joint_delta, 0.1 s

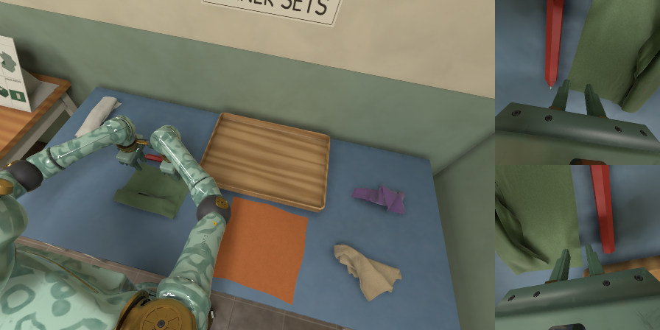R joints 70 3 -67 64 93 -117 3, 546 -14 37, -1 -1 -100, 100 0 -1, 30. L joints 63 22 -58 81 95 -121 -2, 547 142 38, 2 -1 -100, -100 0 -2, 29. Torso joints 287. Base. Camera 136 -342 874, 53 8 -85, 24 -97 5

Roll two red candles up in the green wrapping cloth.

R498504499507501499506500 L500500499503500500503500 B500500500
